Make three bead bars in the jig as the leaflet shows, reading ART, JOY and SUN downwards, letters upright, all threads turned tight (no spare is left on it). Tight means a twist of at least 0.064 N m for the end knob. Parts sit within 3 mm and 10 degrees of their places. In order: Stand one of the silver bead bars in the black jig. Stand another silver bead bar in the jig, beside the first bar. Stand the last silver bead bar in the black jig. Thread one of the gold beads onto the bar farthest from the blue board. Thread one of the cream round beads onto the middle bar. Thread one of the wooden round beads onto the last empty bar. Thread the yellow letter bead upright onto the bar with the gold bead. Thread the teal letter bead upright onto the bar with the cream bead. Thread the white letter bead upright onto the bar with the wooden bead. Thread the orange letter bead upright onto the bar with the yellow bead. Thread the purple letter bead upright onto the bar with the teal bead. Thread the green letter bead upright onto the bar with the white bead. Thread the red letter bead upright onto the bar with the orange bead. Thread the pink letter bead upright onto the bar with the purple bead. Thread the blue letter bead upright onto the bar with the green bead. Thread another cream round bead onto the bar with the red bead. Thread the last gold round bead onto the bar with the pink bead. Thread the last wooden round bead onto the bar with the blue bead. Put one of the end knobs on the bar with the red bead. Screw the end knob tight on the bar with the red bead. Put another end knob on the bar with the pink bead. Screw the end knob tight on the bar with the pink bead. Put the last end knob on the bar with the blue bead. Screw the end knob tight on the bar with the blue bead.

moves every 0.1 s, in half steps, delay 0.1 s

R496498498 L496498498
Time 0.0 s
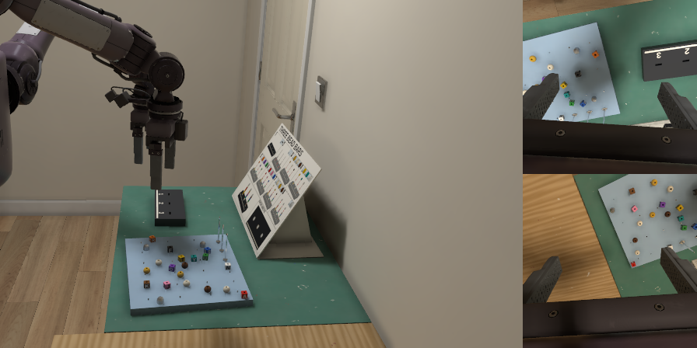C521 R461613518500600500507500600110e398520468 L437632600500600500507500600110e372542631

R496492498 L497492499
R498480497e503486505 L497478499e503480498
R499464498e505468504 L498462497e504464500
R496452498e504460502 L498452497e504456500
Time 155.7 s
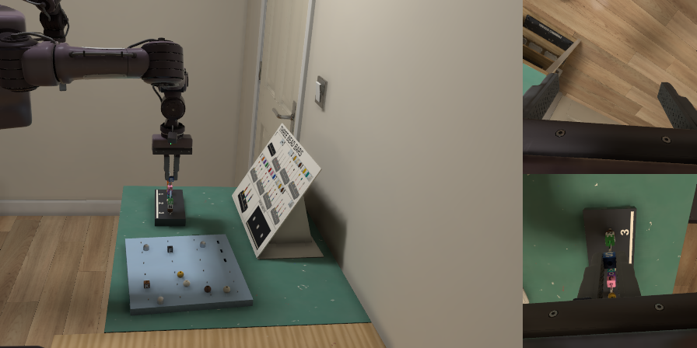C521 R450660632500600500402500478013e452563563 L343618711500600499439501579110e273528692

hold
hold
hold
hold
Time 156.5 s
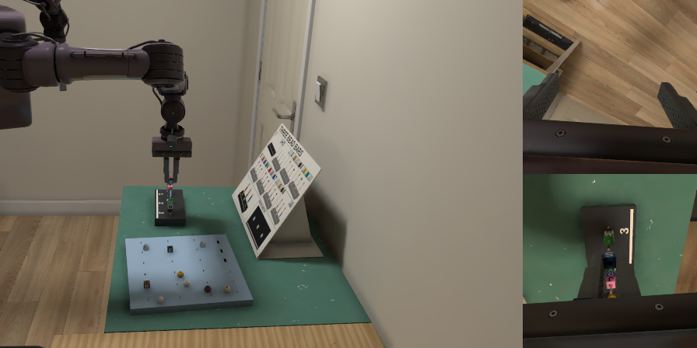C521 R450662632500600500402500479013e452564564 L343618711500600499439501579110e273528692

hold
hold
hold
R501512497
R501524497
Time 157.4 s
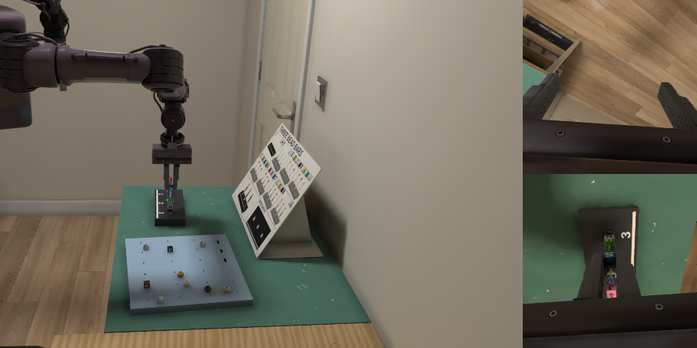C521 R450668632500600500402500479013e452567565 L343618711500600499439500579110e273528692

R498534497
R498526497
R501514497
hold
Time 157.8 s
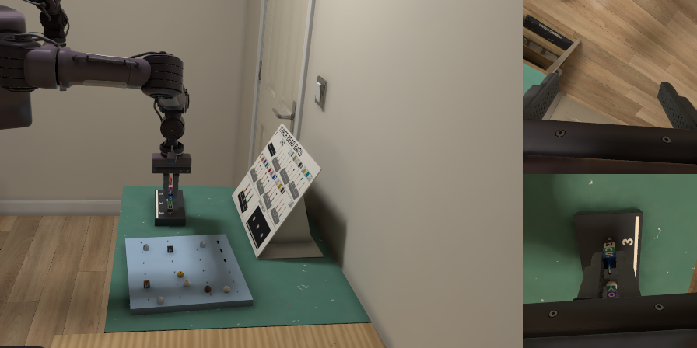C521 R450675632500600500402500479013e451571566 L343618711500600499439500579110e273528692

hold
hold
R499500498500502500512
hold
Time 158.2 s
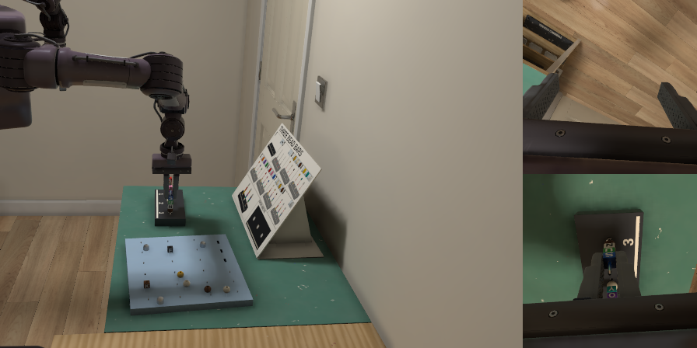C521 R450675632500600500402500479013e451571566 L343618711500600499439500579110e273528692

hold
hold
R500494496
R500474496
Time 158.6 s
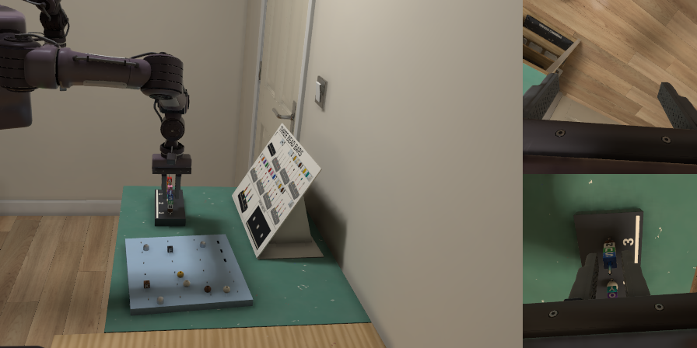C521 R450675632500600500402500479025e451571567 L343618711500600499439500579110e273528692

R500454496
R502446487e503466486
R505452474
R512476440
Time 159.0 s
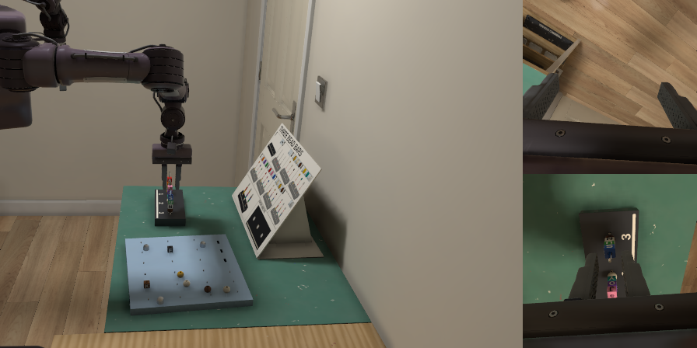C521 R451666631500600500402500479025e452566564 L343618711500600499439500579110e273528692

R519502410
R525516393500498500500
R528522386
R525522385e487504404
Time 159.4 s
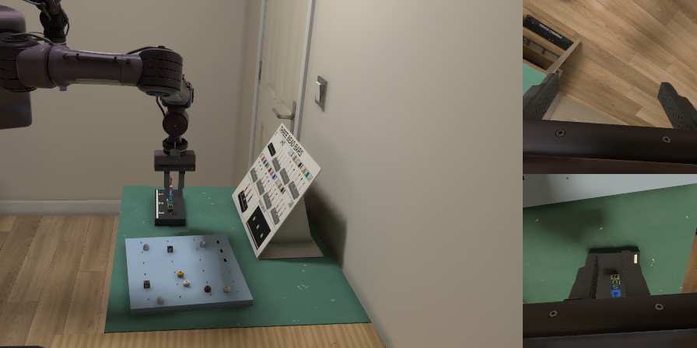C521 R456667611500600500402500479025e453565547 L343618711500600499439501579110e273528692

R524522384e481500408
R524520386e475502410
R525518385e467506410
R525520385e462512413
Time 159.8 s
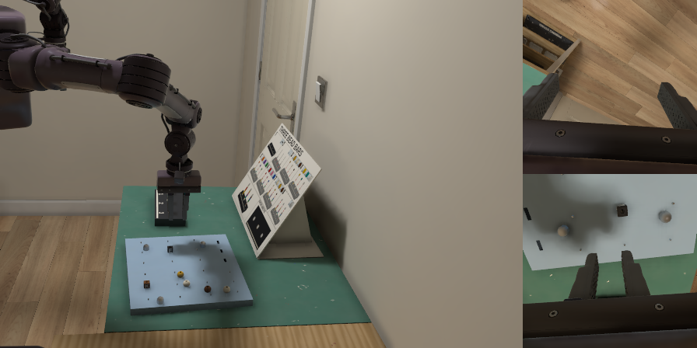C521 R462671586500600500402500479025e449565525 L343618711500600499439500579110e273528692

R525518385e456516419
R527516384
R525516385
R523514394
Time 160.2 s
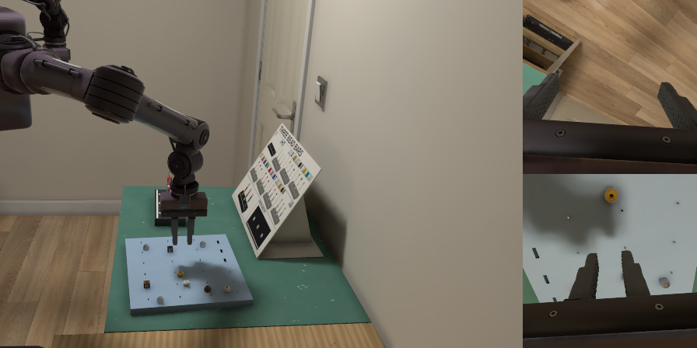C521 R468676560500600500402500479025e439568506 L343618711500600499439500579110e273529692

R521516402
R518522423
R511528446
R504526469
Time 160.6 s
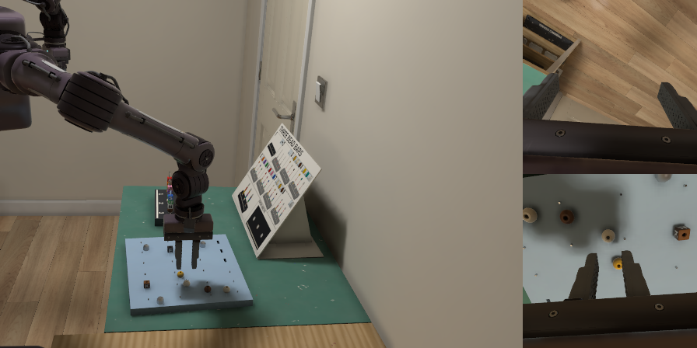C521 R473680541500600500402500479025e431570496 L343618711500600500439500579110e273528692

R502522487
R500512496
R497502499
hold
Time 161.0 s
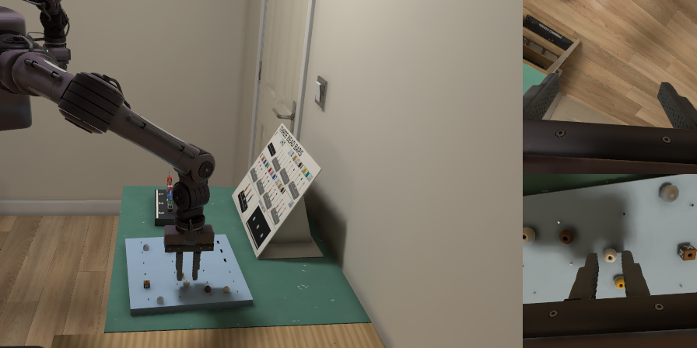C521 R474685538500600500402500479025e431571496 L343618711500600499439500579110e273528692

hold
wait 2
R497498502
R498498504
hold
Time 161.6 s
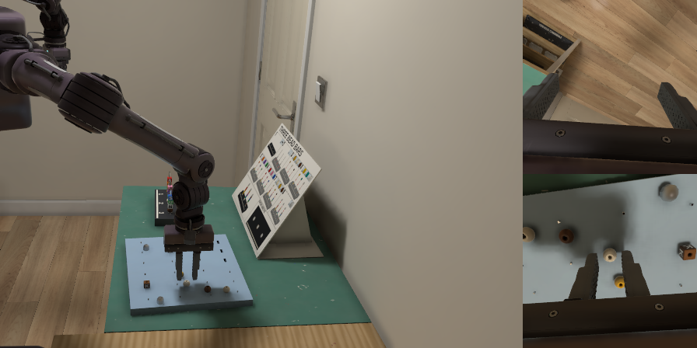C521 R474684538500600500402500479025e431571496 L343618711500600500439500579110e273528692

hold
hold
R497510499
R497518499
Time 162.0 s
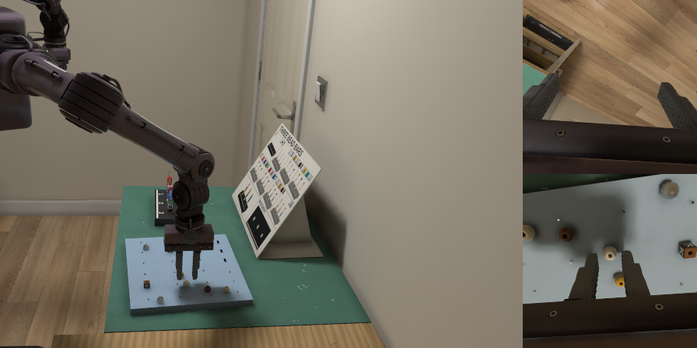C521 R474685539500600500402500479025e431571497 L343618711500600499439500579110e273528692

R497520499
R497516499
R498508501
hold
